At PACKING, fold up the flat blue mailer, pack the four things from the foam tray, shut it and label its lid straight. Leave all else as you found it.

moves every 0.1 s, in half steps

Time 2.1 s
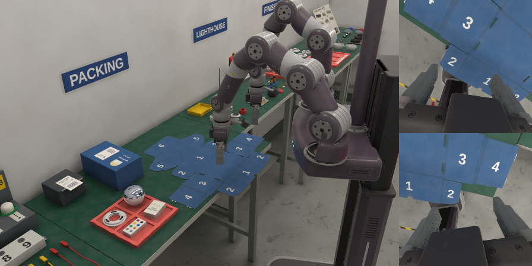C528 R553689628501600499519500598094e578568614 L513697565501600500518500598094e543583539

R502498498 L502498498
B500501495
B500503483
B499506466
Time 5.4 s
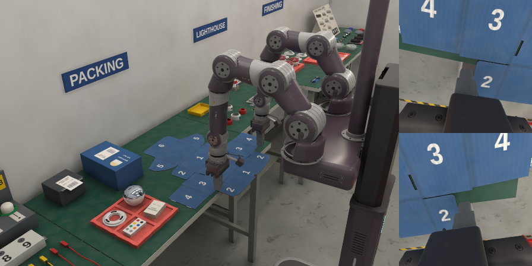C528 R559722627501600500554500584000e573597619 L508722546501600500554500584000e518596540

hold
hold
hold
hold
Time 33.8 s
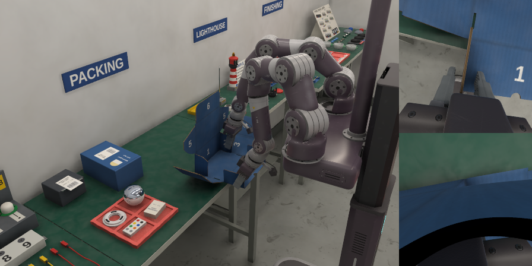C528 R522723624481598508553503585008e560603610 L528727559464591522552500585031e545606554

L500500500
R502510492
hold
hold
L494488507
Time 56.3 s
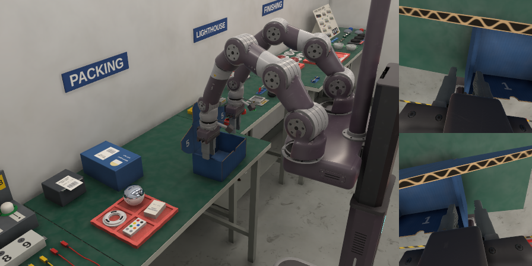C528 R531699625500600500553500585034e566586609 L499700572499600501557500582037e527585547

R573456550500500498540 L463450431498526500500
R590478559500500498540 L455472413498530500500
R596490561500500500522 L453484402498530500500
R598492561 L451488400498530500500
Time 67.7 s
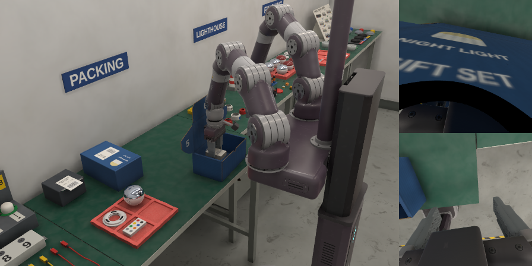C528 R552692650500600500553500585094e570575618 L507712591501600499553500585048e519595556

L500580498
L500562498
L500540498
L500522498
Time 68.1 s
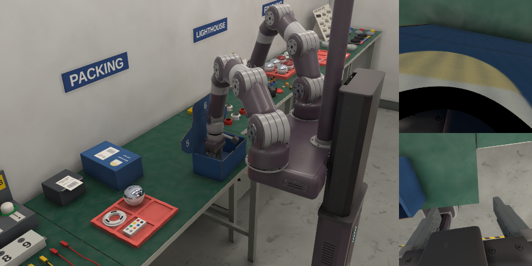C528 R552692650500600500553500585094e570575618 L507725591500600499553500585048e518606561

L500514498
hold
L501500496500500500515
hold
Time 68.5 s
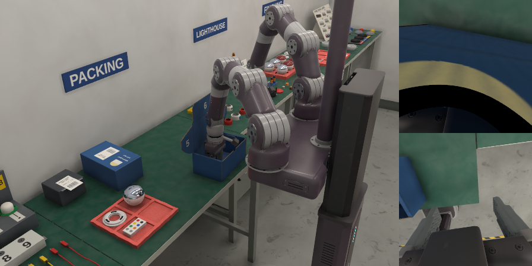C528 R552692650500600500553500585094e570575618 L507727591500600500553500585048e517607561

L500498498
hold
hold
hold
L500454498
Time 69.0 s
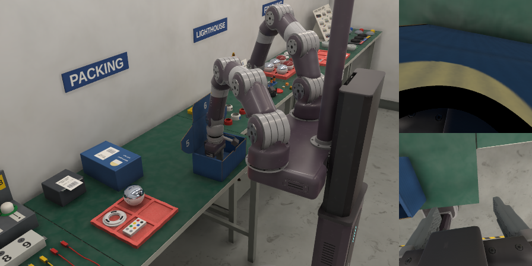C528 R552692650500600500553500585094e570575618 L507727590500600499553500585063e517608561

L500410498
L500390498
L500390492500498500500
L489398475500490500500
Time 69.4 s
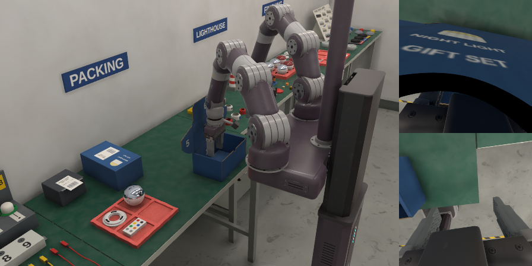C528 R553692650500600500553500585094e570575618 L507705590500600501552499586063e520591555

L476414456500478500496
L461446431498468500500
L453476413498464500500
L448494404498462500500
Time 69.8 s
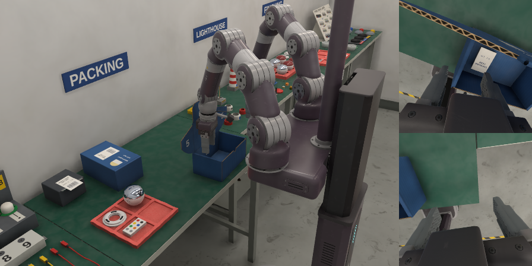C528 R552692650500600500553500585094e570575618 L498695575500600500531499595059e517580543

L447498401498460500500
L447498401498460500500
L447498401500460502500
Re500500498 L447500401500460502500e459486453
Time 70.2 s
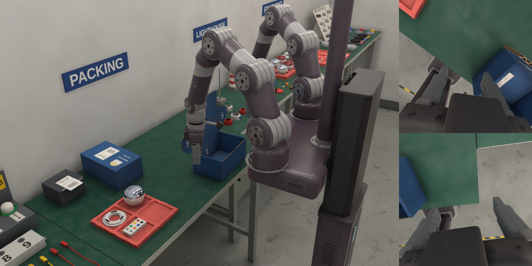C528 R552692650500600500553500585094e570575618 L487695556500600501503499600059e509576533

L445500403498460500500
L440504406498460500500
L433508411498460502500
L428512416498460502500
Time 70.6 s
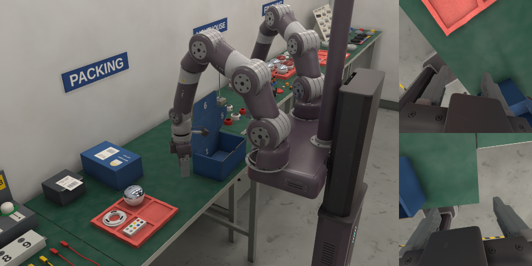C528 R552692650500600500553500585094e570575618 L474697538501600500475500597059e500576523

L422514421498460502500
L420516422500460502500
L420516422500460502500
L422516425498460502500
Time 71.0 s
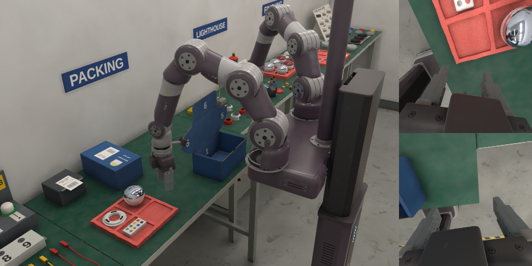C528 R552692650500600500553500585094e570575618 L458700522501600501449500586059e489580513

L420516424498460502500
L420516422498460502500
L422514425500460502500
L422514425500460502500
